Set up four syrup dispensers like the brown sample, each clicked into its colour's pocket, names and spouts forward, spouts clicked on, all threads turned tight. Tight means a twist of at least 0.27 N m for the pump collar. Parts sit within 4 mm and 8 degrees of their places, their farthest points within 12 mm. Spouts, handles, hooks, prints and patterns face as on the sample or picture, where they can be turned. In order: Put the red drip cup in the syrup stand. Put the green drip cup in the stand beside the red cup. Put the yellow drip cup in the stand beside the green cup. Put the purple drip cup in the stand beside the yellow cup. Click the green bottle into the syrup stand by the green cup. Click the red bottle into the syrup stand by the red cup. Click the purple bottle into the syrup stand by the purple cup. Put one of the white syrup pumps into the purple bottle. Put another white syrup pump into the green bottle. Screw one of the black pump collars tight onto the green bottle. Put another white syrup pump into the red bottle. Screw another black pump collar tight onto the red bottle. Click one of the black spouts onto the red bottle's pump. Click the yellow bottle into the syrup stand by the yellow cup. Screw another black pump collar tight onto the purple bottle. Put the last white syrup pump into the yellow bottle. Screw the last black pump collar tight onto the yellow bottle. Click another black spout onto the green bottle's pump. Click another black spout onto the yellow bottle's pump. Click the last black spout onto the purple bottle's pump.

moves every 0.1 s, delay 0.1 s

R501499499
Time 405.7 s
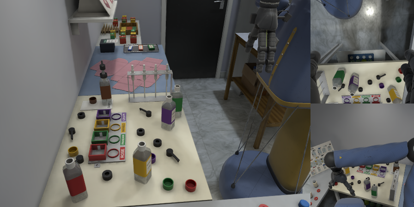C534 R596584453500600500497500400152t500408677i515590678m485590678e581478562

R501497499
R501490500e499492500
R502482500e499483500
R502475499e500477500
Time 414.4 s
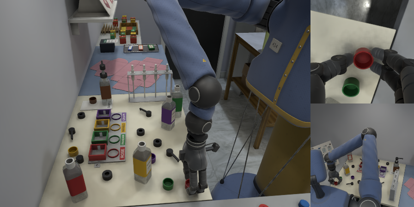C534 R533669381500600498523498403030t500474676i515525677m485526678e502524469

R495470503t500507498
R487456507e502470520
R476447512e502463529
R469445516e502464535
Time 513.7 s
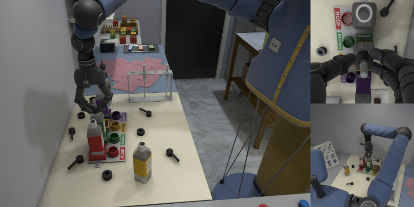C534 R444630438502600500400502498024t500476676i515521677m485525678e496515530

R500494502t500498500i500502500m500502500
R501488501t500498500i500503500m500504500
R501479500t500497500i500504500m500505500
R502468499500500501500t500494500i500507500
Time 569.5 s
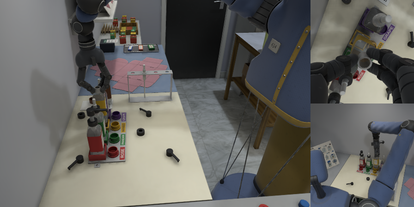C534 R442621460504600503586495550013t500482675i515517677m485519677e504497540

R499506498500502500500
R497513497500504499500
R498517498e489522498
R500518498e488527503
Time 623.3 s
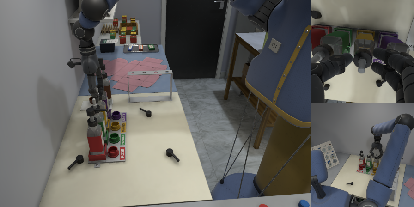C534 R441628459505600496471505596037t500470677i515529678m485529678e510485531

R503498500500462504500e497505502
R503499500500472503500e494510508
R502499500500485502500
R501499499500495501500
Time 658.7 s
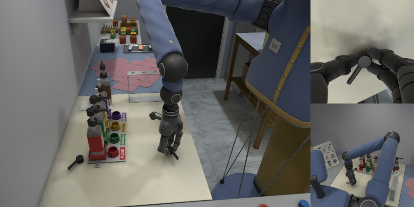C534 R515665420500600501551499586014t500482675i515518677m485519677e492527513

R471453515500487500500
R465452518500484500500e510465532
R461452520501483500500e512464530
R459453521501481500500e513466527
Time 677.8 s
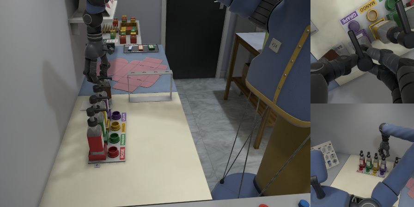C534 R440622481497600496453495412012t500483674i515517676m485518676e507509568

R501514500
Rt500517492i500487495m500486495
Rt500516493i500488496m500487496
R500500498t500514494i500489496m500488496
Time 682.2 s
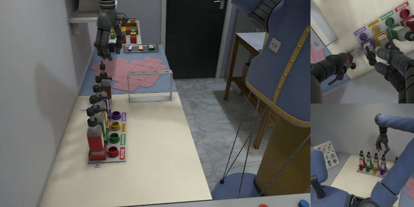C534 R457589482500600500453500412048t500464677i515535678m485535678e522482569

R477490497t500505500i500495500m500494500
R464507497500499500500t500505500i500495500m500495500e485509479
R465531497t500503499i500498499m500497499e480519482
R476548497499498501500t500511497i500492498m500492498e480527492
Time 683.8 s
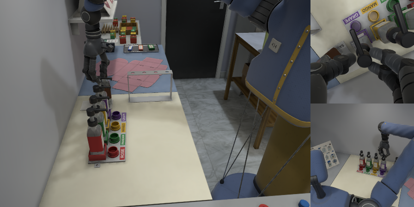C534 R440618481499600499455498411019t500480677i515521679m485521679e509501564

Rt500514493i500489495m500489495
Rt500523488i500482492m500482492
R501497500500499500500t500525487i500479491m500479491
R501497500500497500500t500525487m500479491
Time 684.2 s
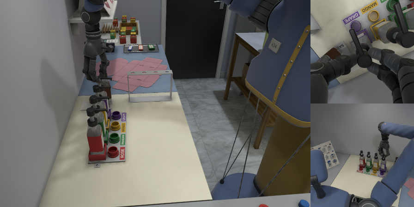C534 R440619481499600499455499411015t500482675i515520677m485520677e509501564

R501497499500496500500t500527487i500477491m500477491
R501497499500494500500
R501497499500493500500
R502497499501493501500
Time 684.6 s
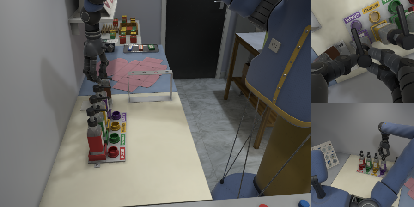C534 R440619481499600498462498408015t500482675i515520677m485519677e509501564

R502497500501494501500
hold
hold
R502497499500505500500
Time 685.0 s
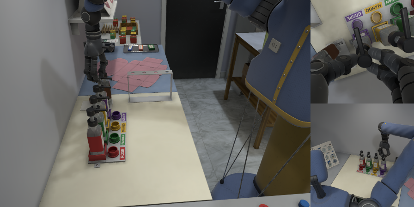C534 R440619481499600499466499406015t500482675i515520677m485519677e509501564

R502497499500509500500
R502496499500507500500
R502494499
R502493499
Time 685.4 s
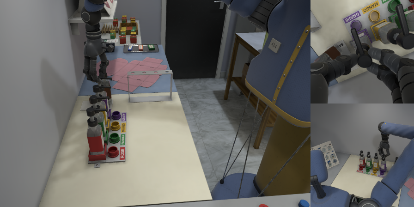C534 R440618481499600499458498409015t500482675i515520677m485519678e509502564

R501492499
R501491499
R502490499
R502489499
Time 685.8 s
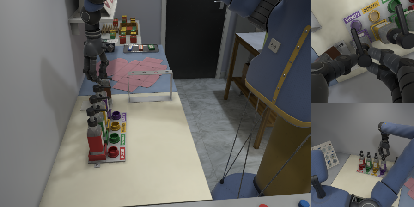C534 R440618481499600499458499409015t500482676i515519678m485519678e509501564

R502489500
R501496500
R500499499
R500499499
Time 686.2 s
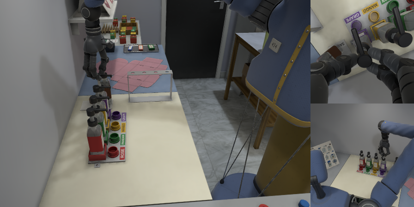C534 R440615481499600499458498409015t500482676i515519678m485519678e509500564

hold
hold
hold
R502498499
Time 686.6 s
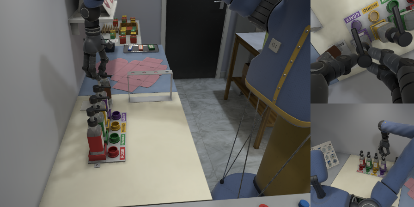C534 R440615481499600499458498409015t500482676i515519678m485519678e509500564

R502499499
R502501499500494500500e499500497
R501504500500489501500
R501505500500490501500
R502506500500494501500
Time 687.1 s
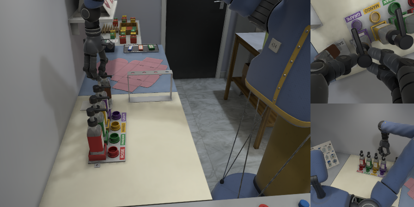C534 R440616481498600499467498406015t500482676i515519678m485519678e510500564

R502506499
R502505499500499500500
hold
hold
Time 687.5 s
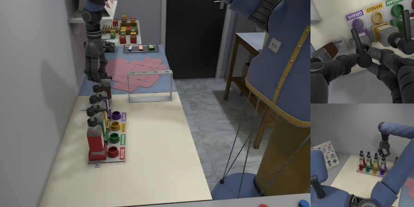C534 R440618481498600498471498404015t500482675i515519678m485519678e509501564

R501500499t500514494i500488496m500488496
R501498500t500500501i500499500m500499500
R502498500t500499500i500501500m500501500
R502497500t500498500i500503500m500503500
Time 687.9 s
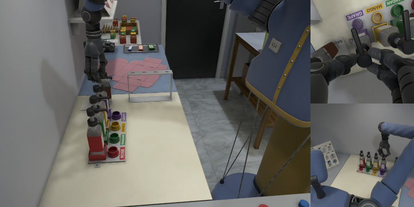C534 R440618481498600498471498404018t500480676i515521678m485520678e509501564

R502492499501500500500t500497499i500503499m500503499
R502487499501500499500i500503500m500503500
R501484498501500499500i500502500m500502500
R501486499501500499500t500498500i500501500e501492491
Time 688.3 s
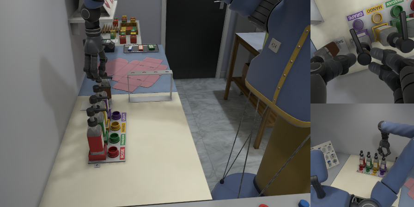C534 R440614481499600499471499404024t500477676i515524678m485524678e510499563

R501490499t500497501e500495493
hold
hold
hold
Rt500504500i500497500m500496500
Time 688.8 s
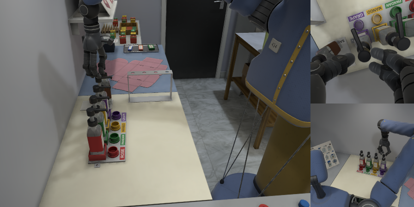C534 R440612481500600500471500404027t500475676i515524678m485524678e510497562

Ri500496500
Rt500505500m500495500
R502498499t500505500i500496500m500495500
Rt500504500i500496500m500495500
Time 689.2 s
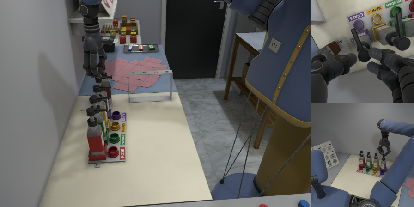C534 R440612481500600500471500404017t500480676i515520678m485519678e510497562

Rt500505500i500496500m500495500
Rt500504500i500496500m500495500
Rt500504500i500496500m500495500
Rt500504500i500496500m500495500
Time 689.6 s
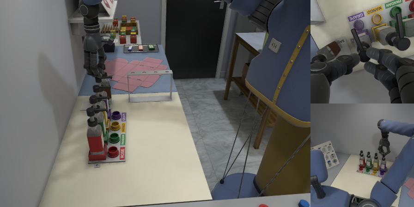C534 R440612481500600500471500404006t500486676i515515678m485513678e510497562

Rt500504500i500496500m500495500
Rt500504500i500496500m500495500
Rt500504500i500496500
Ri500496500
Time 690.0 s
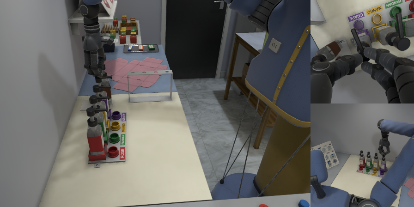C534 R440612481500600500471500404000t500491676i515511678m485507678e510497562

Ri500496500
Rt500507497i500496498m500494498
Rt500517492i500488495m500486494
Rt500524486i500483491m500480490
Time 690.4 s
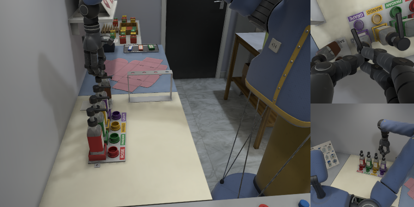C534 R440612481500600500471500404000t500495675i515506677m485505678e510497562

Rt500517491i500488494m500486493
R501499499t500509496i500494498m500492497
R501501499t500505497i500498499m500496498
R501502499t500500499i500501500m500500499
R501502499t500497500i500503501m500502500
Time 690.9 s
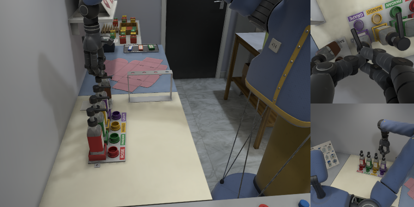C534 R440613481500600500471500404000t500495675i515506677m485505677e510497562

R501501500501501500500t500509495i500494497m500493496
R501501500501503500500t500520489i500485493m500484492
R501501499500504500500t500526484i500480490m500479489
R502500500500505500500
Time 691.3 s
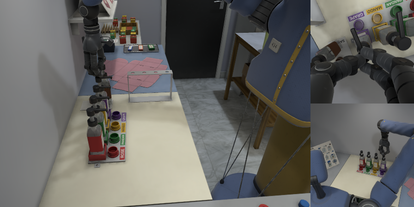C534 R440613481500600501468500405000t500496674i515505676m485504676e510498562

R502500500500504500500t500524485m500479489
Rm500479490
hold
hold
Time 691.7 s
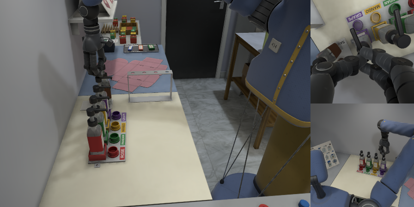C534 R440613481500600500464500407000t500497673i515504676m485504676e510498562

R502501500
R502503499
R502505499
R502507500
R502509500
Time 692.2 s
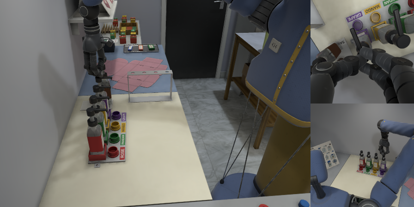C534 R440613481499600500464500407000t500497673i515504676m485503676e509498562

R502511500
hold
hold
R501512500
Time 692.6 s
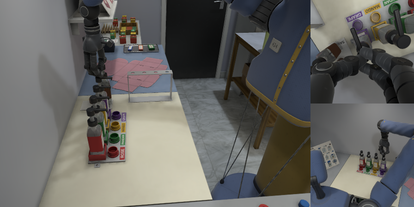C534 R440613481499600500464500407000t500497673i515504675m485503676e509499562

R501513500
R502513500
hold
hold
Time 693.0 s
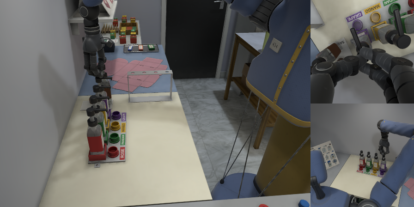C534 R440614481499600500464500407000t500497673i515504675m485503676e509499562

R502504500t500520488i500485493m500484492
R502496500t500503497i500500498m500500498
R502493500t500482502i500517502m500518502e501497499
R503492500t500477503i500520502m500519502e501496499
Rt500478504i500519503m500520503
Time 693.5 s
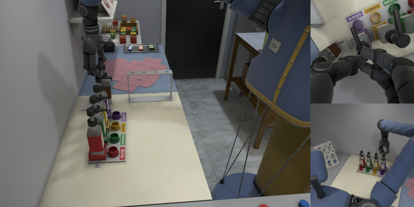C534 R439613481500600500464500407001t500488674i515513676m485512676e510497562

Rm500511501
R501499499499500500500
hold
hold
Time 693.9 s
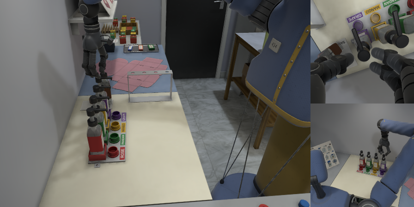C534 R440612481500600500464500407032t500472677i515526678m485526678e510497562

hold
hold
R502504499499500501500
R502511499
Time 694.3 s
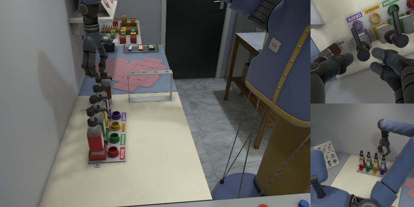C534 R440612481499600499464499407032t500472677i515527678m485527678e510498563

R501514500
R501513499
R502508499
hold
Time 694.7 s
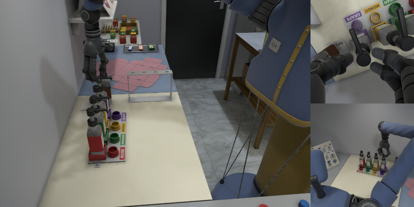C534 R440618481499600499464498407032t500472677i515527678m485527678e509501564

hold
hold
hold
Rt500509500i500491500m500491500
Rt500504499i500498499m500498499
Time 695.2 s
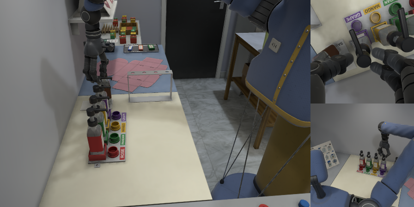C534 R440618481499600498464498407032t500472677i515526678m485526678e509501564

Rt500513495i500490497m500490497
Rt500505500i500495500m500495500
R501498499t500498501i500497501m500502501
Rt500508497i500496498m500494498
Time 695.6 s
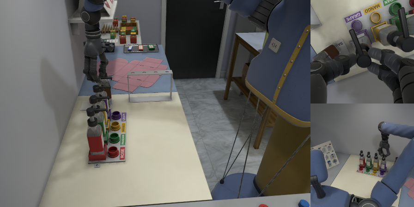C534 R440618481499600498464498407019t500479676i515520678m485521678e509501564

R501498499t500520491i500487494m500485494
Rt500523489i500485493m500483493
Rt500520491i500486495m500485494
Rt500523489i500484494m500483493
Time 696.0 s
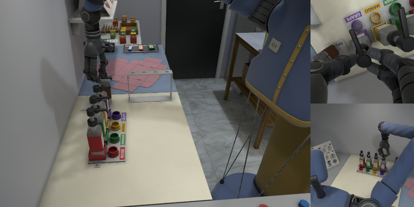C534 R440618481499600498464498407015t500481675i515518677m485519677e509501564

R501496499t500525487i500482493m500481492
Rt500527486i500481492m500480491
Rt500528486i500480492m500478491
hold
R501497499t500521490i500485494m500483494
R501498499t500507497i500495498m500494498
R501499499t500499500i500501500m500501500
R501498499t500498500i500502500m500502500
R501496499t500498500i500503500m500503500
R501489499t500497500i500504500m500504500
R502479500t500487500i500513500m500512500e504490496
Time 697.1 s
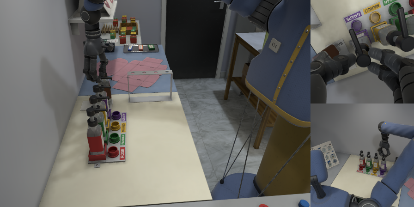C534 R440617481499600498464498407023t500477676i515522677m485523677e509501564

R504465500t500486501i500513501m500512501e508483496
R507453499501500500500t500490501i500510501e510479497
R511442499e513474497
R517439500m500502500e517471499
